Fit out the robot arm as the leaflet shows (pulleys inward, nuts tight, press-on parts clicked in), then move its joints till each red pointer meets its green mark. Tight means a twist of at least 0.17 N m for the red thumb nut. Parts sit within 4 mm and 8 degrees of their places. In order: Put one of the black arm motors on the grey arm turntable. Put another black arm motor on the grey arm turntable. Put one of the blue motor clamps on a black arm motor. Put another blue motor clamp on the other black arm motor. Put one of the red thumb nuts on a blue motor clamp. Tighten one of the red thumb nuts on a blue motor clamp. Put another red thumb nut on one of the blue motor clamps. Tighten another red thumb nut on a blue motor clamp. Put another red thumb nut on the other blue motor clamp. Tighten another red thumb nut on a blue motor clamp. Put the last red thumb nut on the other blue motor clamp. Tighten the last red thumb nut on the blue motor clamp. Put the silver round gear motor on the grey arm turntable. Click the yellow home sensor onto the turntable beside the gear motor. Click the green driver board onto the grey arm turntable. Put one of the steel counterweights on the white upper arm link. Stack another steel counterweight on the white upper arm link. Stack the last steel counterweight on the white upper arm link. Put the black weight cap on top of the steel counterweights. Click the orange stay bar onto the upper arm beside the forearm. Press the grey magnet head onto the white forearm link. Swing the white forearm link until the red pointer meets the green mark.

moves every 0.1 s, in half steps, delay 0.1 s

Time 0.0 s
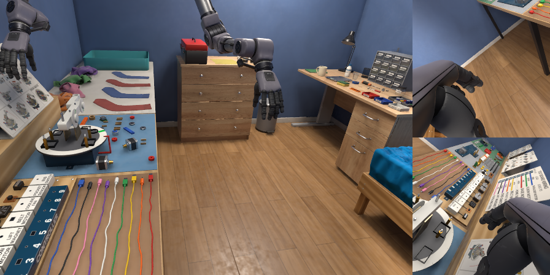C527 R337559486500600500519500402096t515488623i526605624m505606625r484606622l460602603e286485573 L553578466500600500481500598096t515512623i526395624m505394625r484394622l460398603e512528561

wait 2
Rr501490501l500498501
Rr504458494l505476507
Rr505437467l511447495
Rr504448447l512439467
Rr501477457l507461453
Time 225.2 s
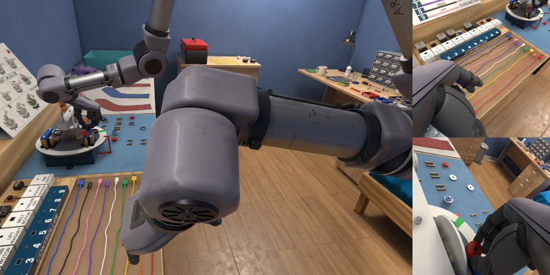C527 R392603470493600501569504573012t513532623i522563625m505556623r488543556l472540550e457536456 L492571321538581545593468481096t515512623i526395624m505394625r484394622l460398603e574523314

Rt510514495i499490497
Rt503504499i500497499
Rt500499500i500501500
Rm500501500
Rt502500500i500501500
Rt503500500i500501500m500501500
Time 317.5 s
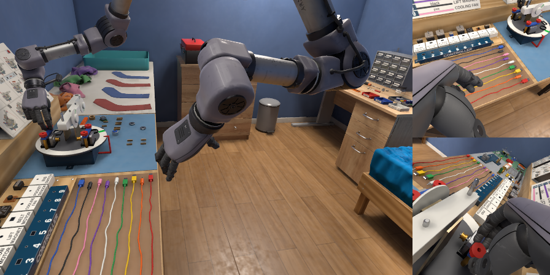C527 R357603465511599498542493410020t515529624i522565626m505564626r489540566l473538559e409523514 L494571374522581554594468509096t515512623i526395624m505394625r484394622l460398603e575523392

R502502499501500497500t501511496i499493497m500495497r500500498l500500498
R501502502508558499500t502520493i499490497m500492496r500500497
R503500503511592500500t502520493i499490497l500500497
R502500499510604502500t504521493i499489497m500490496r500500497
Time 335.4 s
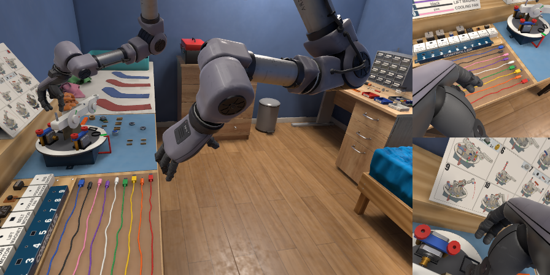C527 R360590476504600497403505524039t515519624i523574626m505574626r489540566l473538560e447529524 L494571374522581555594468509096t515512623i526395624m505394625r484394622l460398603e575523391

R566478587501546502500
R568496591503544501500
R568516592503546501500
R564536583503546501500
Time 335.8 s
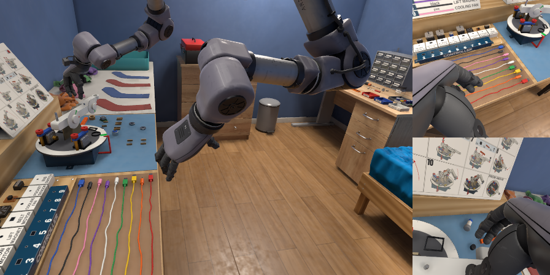C527 R375582497501600498420502560040t515519624i523575626m505574626r489540566l473538560e453516539 L494571374522581555594468509096t515512623i526395624m505394625r484394622l460398603e575523391

R559560575504548500500
R553576562504546500500
R547590547504546500500
R541598530504544500500
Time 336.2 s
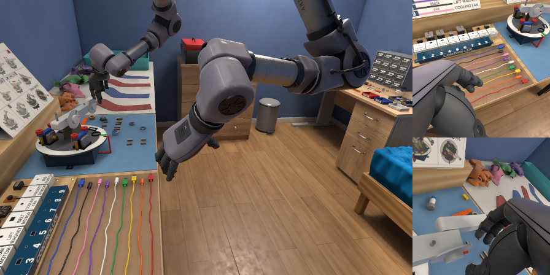C527 R386592512499600500442500582040t515519624i523575626m505574626r489540566l473538560e461514540 L494571374522581555594468509096t515512623i526395624m505394625r484394622l460398603e575523392

R535600511504538500500
R531594502503534501500
R524574496503526501500
R517550495502516499500
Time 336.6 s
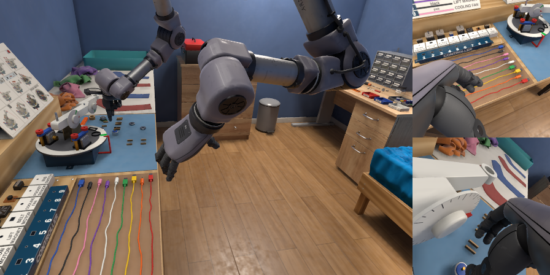C527 R395613518499600502471497596040t515519624i523575626m505574626r489540566l473538560e465526525 L494571374522581554594468509096t515512623i526395624m505394625r484394622l460398603e575523392

R509526496
R504508498500502500500
hold
hold
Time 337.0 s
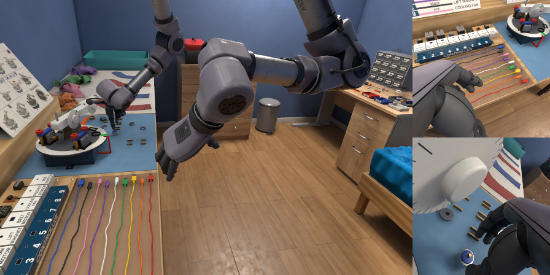C527 R399623517499600503481497598040t515519624i523575626m505574626r489540566l473538560e465530519 L494571374522581555594468509096t515512623i526395624m505394625r484394622l460398603e575523392

hold
hold
R499500503
hold
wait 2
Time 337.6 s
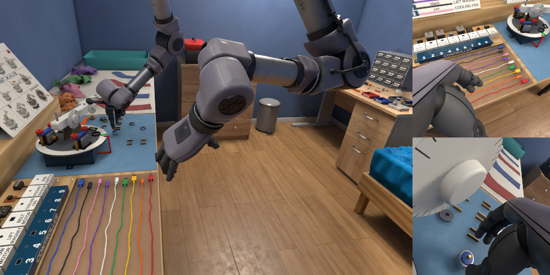C527 R398623517499600503481497598040t515519624i523575626m505574626r489540566l473538560e465530519 L494571374522581555594468509096t515512623i526395624m505394625r484394622l460398603e575523392

R500516500
R499532503502502499500
R500534500
R500532500
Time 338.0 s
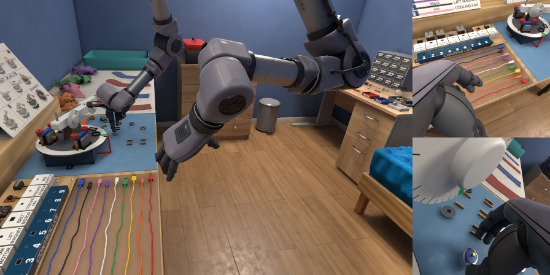C527 R398627518500600504482496598040t515519624i523575626m505574626r489540566l473538560e463531517 L494571374522581555594468509096t515512623i526395624m505394625r484394622l460398603e575523392

R500526500
R500518500
R500510500
hold
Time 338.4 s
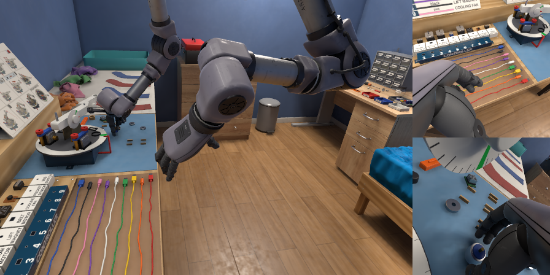C527 R398633518500600504482496598040t515519624i523575626m505574626r489540566l473538560e462533514 L494571374522581555594468509096t515512623i526395624m505394625r484394622l460398603e575523392

hold
Rt500502500i500497500m500498500
Rt500505500i499494500m500494500
hold
Rt500504500i499494500m500494500
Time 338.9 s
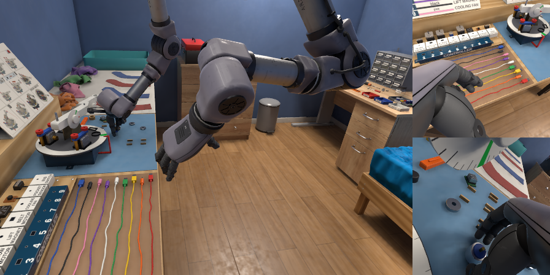C527 R398633517500600504482496598036t515521624i523572626m505572626r489540566l473538560e461533513 L494571374522581555594468509096t515512623i526395624m505394625r484394622l460398603e575523392

Rt500504500i499494500m500494500
Ri499494500m500494500
Rt500504500i499494499m500494499
Rt500499500i500498499m500497499
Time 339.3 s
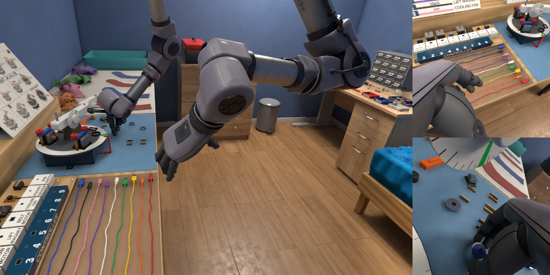C527 R398633517500600504482496598025t515525624i522565626m505565626r489540566l473538560e461533513 L494571374522581555594468509096t515512623i526395624m505394625r484394622l460398603e575523392

Rt501508498i500495498m500496498r500500499l500500499
Rt502518495i499492498m500493497r500500497l500500497
Rt503525492i499489497m500491496
Rt502523493r500500497
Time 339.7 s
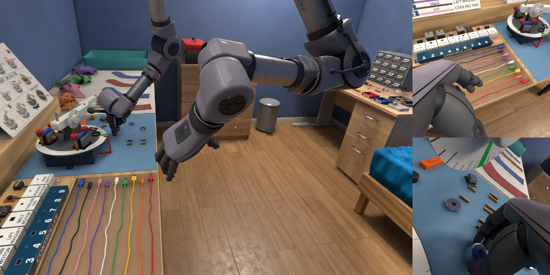C527 R398633518500600504482496598021t515526624i522563625m505562625r489540565l473538558e461533513 L494571374522581555594468509096t515512623i526395624m505394625r484394622l460398603e575523392

Ri499488496m500489496r500500497l500500498
Rl500500498
Rr500500497l500500498
R500496500r500500497l500500498
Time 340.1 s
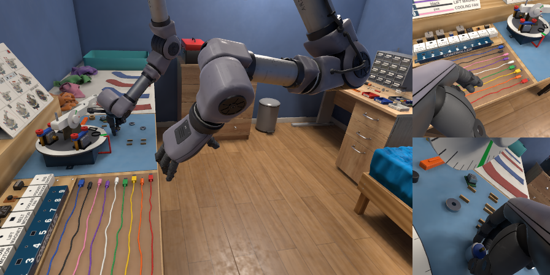C527 R398633518500600504482496598020t515527624i522563625m505562625r489540561l473538556e461533513 L494571374522581555594468509096t515512623i526395624m505394625r484394622l460398603e575523392

R500474500
R499452498r500501497l500501498
R500440485
R499436463499502498500
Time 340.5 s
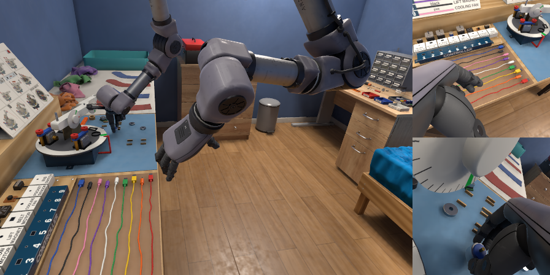C527 R398627517499600504482496598020t514527624i522562625m505562625r488541558l473538553e463531516 L494571374522581555594468509096t515512623i526395624m505394625r484394622l460398603e575523392

R496438434499506498500r500501499l500501498
R491442413499506498500
R482452399499506498500
R477460397500506500500
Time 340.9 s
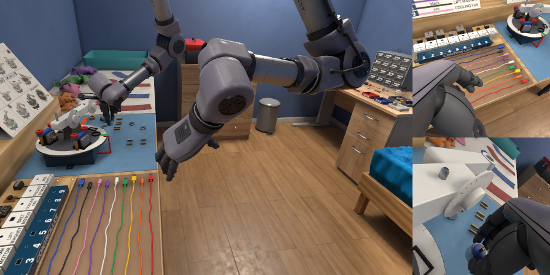C527 R398615507500600504484496599020t514527624i522562625m505562625r488542556l472539552e466532513 L494571374522581555594468509096t515512623i526395624m505394625r484394622l460398603e575523392

R477476406501504502500
R477492423501504502500
R486514454
R493528479
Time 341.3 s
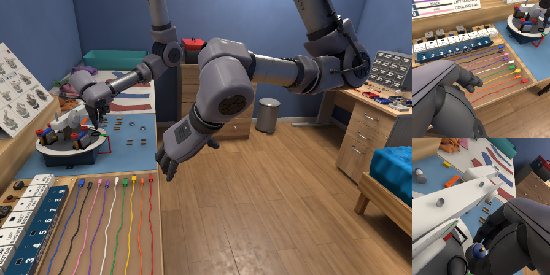C527 R393608484500600504489496599020t514527624i522562625m505562625r488542556l472540551e464538496 L494571374522581554594468509096t515512623i526395624m505394625r484394622l460398603e575523392

R500522496
hold
hold
R501500502
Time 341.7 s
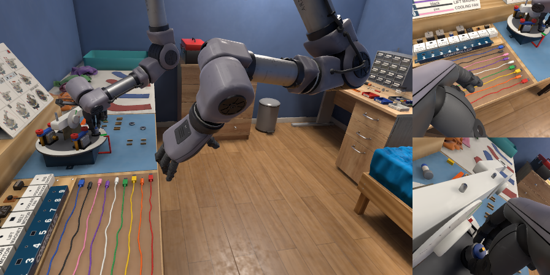C527 R392612482500600504489496599020t514527624i522562625m505562625r488542556l472540551e462539492 L494571374522581555594468509096t515512623i526395624m505394625r484394622l460398603e575523392

hold
R501502502
R501504502
R501506502
R500508500
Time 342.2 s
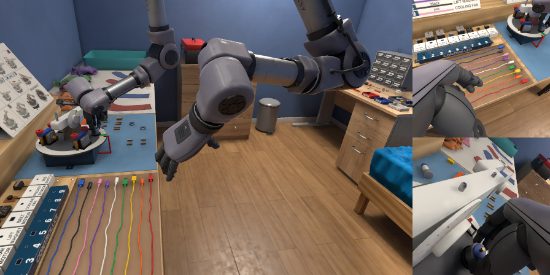C527 R392612482500600504489496599020t514527624i522562625m505562625r488542556l472540551e462539493 L494571374522581555594468509096t515512623i526395624m505394625r484394622l460398603e575523392

R499508498
R500508500
hold
hold
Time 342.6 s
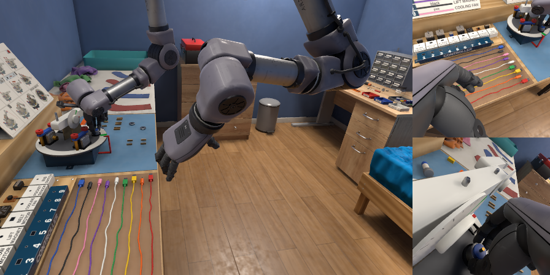C527 R392614482500600504489496599020t514527624i522562625m505562625r488542556l472540551e462539492 L494571374522581555594468509096t515512623i526395624m505394625r484394622l460398603e575523392

R501504502t503527490i499486495m500488494r500501500l500501500
R503508501t505536485i499482493m500483492
R503510503t505537484i498481493
R505512502t505537484m500483492
